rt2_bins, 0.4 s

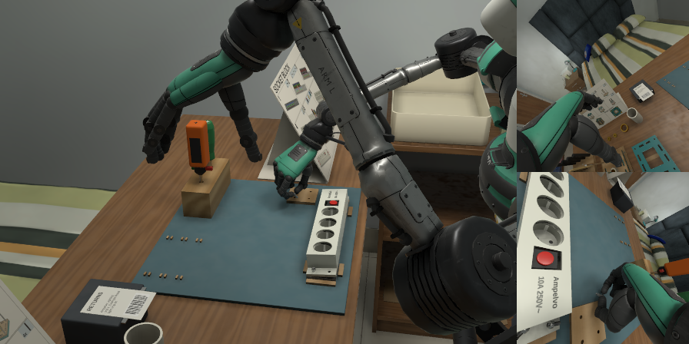R 497 -351 37, 13 -18 -97, 64 77 -6, 0, tips 17 35 106, 19 54 108, 7 43 71, -10 40 63, -21 39 57. L 496 299 462, 0 -1 -100, -100 0 0, 96, tips 15 12 123, 21 -106 124, 4 -106 125, -13 -107 122, -28 -104 102. Base. Camera 287 948 775, 20 -87 -45, -98 -20 -3

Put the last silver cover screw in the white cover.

0 128 123 130 114 111 87 255 128 128 128 128 128 128 128 128 128 128 128 128 128 128 128 128 128 128 128 128 128 0 128 128 128 128 128 128 128 128 128 128 128 128 128 128 128 128 128 128
